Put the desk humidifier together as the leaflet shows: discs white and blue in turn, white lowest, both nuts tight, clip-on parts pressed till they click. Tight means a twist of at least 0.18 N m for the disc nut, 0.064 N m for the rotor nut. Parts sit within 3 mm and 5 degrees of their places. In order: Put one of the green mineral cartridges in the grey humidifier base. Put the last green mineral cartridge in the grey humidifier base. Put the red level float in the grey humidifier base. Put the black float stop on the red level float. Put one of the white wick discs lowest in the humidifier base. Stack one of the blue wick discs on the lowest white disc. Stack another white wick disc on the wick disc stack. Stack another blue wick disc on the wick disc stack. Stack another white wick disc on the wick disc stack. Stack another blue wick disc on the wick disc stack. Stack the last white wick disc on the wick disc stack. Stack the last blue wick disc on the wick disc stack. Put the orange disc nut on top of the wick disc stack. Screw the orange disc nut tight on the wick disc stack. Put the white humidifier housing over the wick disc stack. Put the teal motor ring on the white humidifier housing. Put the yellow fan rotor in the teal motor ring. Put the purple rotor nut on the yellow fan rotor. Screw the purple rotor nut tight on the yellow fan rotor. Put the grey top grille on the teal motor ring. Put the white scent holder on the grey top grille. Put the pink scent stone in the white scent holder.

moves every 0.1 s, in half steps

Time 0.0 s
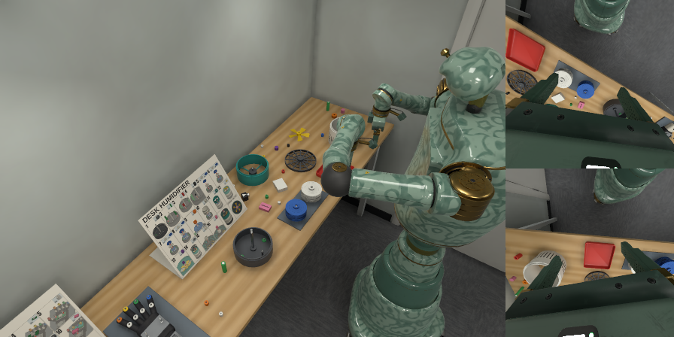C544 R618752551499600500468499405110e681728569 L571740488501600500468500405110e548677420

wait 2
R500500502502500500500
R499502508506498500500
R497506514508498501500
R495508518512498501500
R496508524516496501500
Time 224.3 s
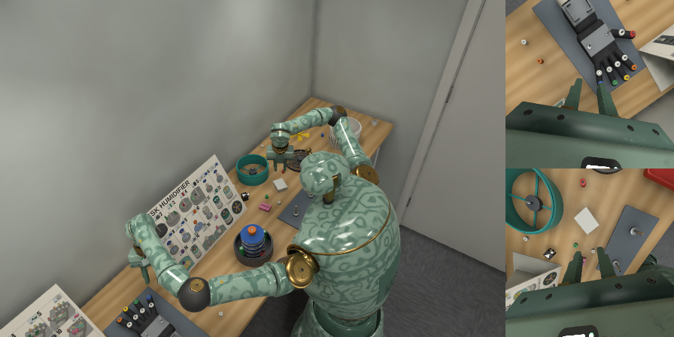C544 R515773529501600506600500492028e578728564 L400775401503594466400500491028e447730367

R567502619508528497500
R567502619508528497500
R567502617510528497500
R571500615510528495500
R573500615508528495500
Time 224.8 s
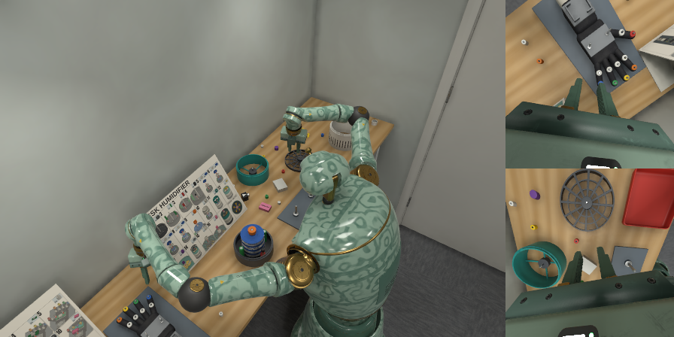C544 R532774560504599512594500467028e602732565 L400775401503594466400500491028e447730367

R573500615508530495500
R575500615508530495500
R575498613508528495500
R579496612508526495500
R580496608508524495500
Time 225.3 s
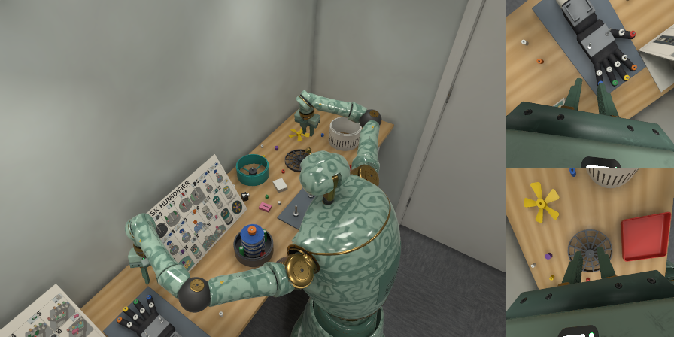C544 R553774593511598514582499442028e614736563 L400775401503594466400500491028e447730367

R582498608508524495500
R584498608508524493500
R584498604506522494500
R588498602506520496500
R590502595506518496500
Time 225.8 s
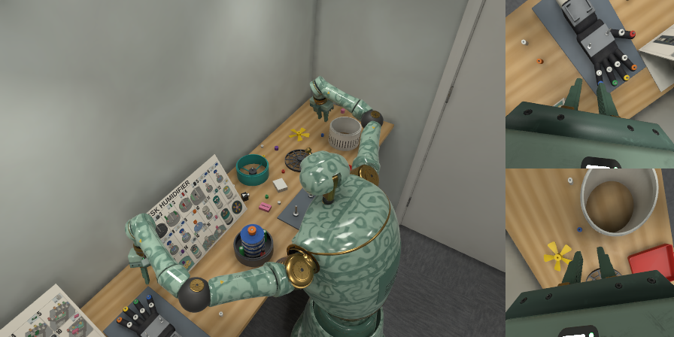C544 R574774622517597515568499427028e615737563 L399775401503594466400500491028e447730367

R584506582506514496500
R571510563506510496500
R555514542504506496500
R536516521
R517512509
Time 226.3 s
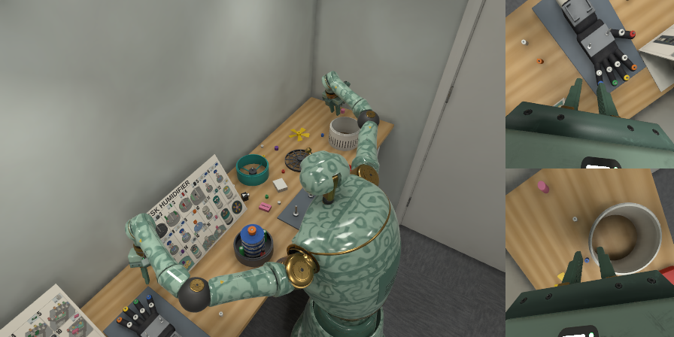C544 R591777636520597515562499421028e611738564 L400775401503594466400500491028e447730367

R504506502
R500504500502502500500
hold
hold
hold
hold
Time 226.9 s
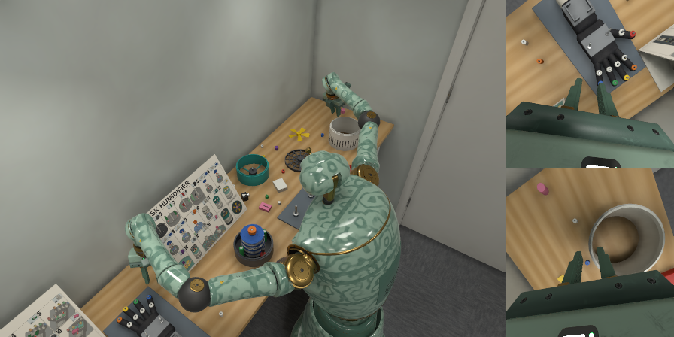C544 R591779637521597516561500421028e612739564 L400775401503594466400500491028e447730367

R502512500
R504530502
R504546502
R502554500
R500550500
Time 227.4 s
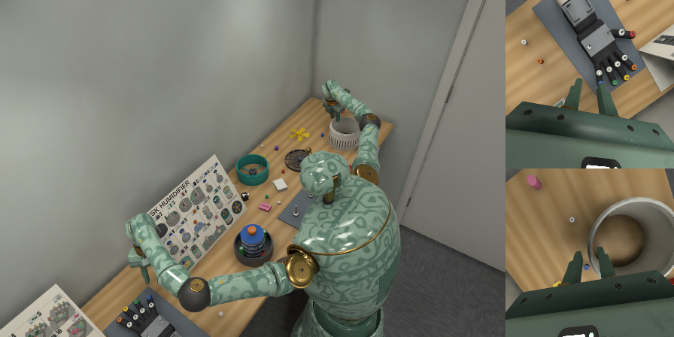C544 R592789637521597516561500421028e614742564 L400775401503594466400500491028e447730367

R500540500
R502524498500498500500
R502510498
hold
R500500500
R500500500500500500472
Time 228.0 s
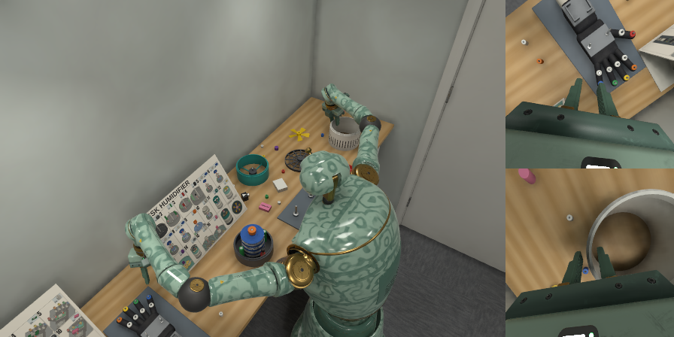C544 R592794637521597516562500421028e614745564 L400775401503594466400500491028e447730367

hold
hold
hold
hold
hold
R500482498500500500500e500486500
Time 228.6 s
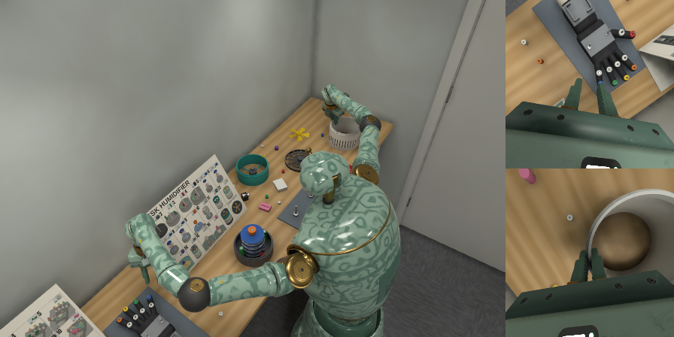C544 R592794637521597516562500421008e614745564 L400775401503594466400500491028e447730367

R498466498
R486446495500494500500
R471434486500488500500
R445430466500480500500
R425434443498476500500
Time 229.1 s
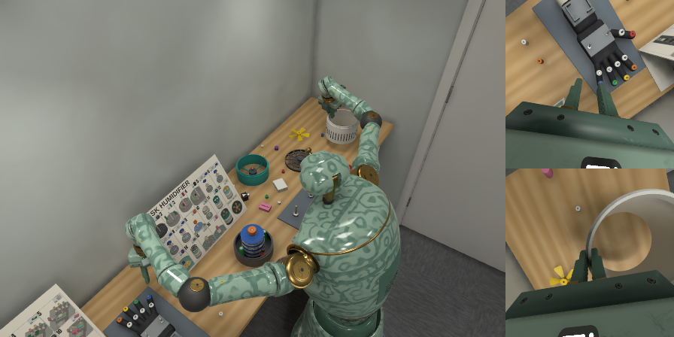C544 R585780634519597519568501427008e614739564 L400775401503594466400500491028e447730367

R416444426498472498500
R413456416498468500500
R413464408498464500500
R417470406498464500500
R416474402498460500500
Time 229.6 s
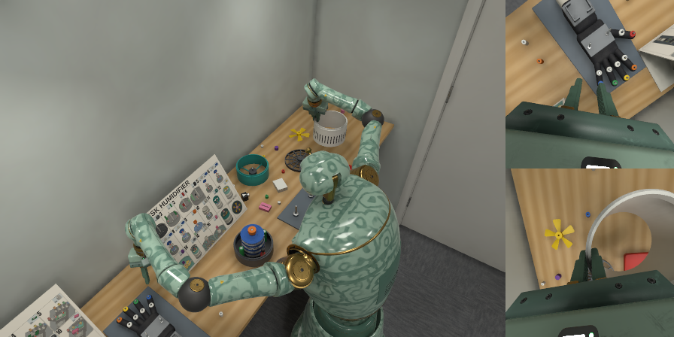C544 R562769611513596524587500451008e615735563 L400775401503594466400500491028e447730367

R418476400498458500500
R420478396498456500500
R422480396498456500500e474472500
R422482392498454500500
R425482389498452500500
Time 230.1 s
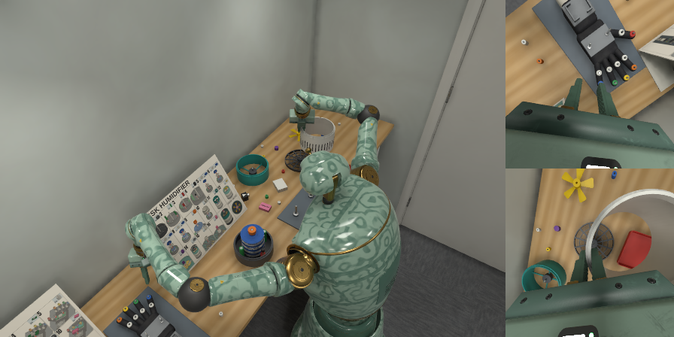C544 R541763584503596527599500488008e609729563 L400775401503594466400500491028e447730367

R427484389498450498500
R429484387496450498500
R431484385498450500500
R433486383498450500500
R435486383498450500500
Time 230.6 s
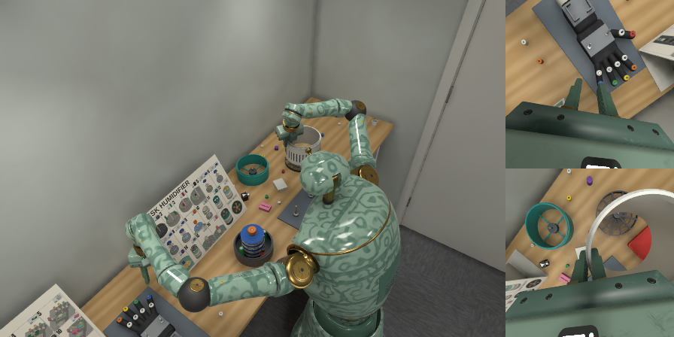C544 R522759552491596525593499537008e595723563 L400775401503594466400500491028e447730367

R437486380498448500500
R440486376498448500500
R443488378498450500500
R445488378498450500500
R447488378498450500500e417476464
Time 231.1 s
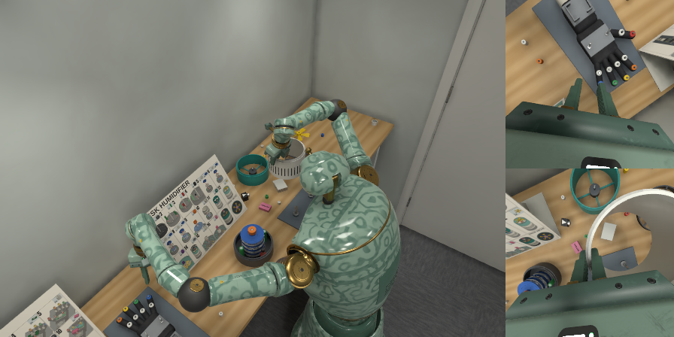C544 R506756520481597518566500575008e573717558 L399775401503594466400500492028e447730367

R448486374498452500500
R452486373500454500500
R456488371500454500500
R458488371498456500500
R460488371498458500500
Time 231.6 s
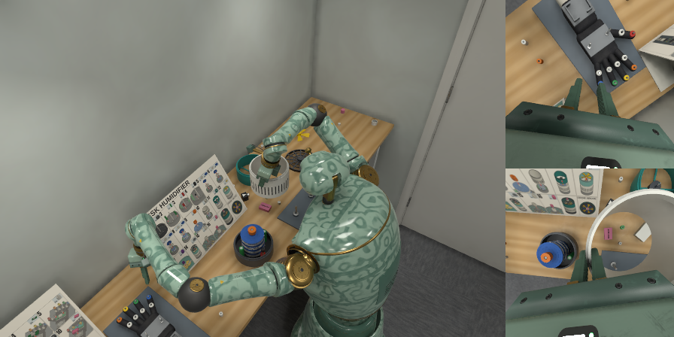C544 R494753487476597508530499595008e550711543 L399775401503594466400500492028e447730367

R464490372498460502500
R468490370500462502500
R470490370500464500500
R474492368498468500500
R480494371498470502500
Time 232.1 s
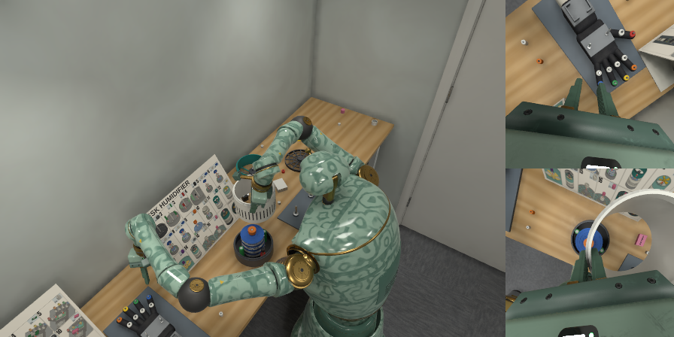C544 R485751453475597500498500600008e533708519 L399775401503594466400500491028e447730367

R489500384498476502500
R495506404498482502500
R503512440498488500500
R508516467500492500500
R507514487500496500500
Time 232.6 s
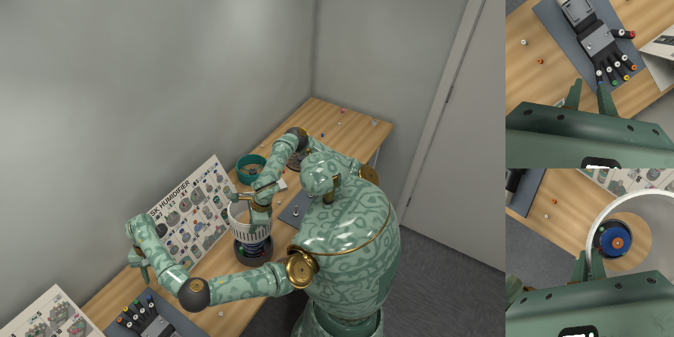C544 R485753435474597496485500599008e527709504 L399775401503594466400500492028e447730367

R504510496
R502506500
R502502500
R502500500
hold
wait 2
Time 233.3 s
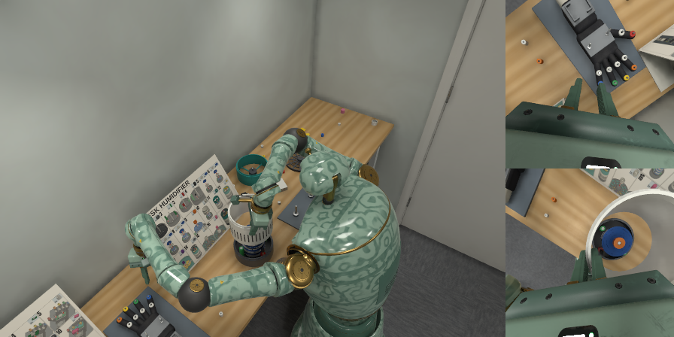C544 R485755435475597496485500599008e526710504 L399775401503594466400500491028e447730367

R502510500500500502500
R504528502498500502500
R502548502
R500560502
R502568500
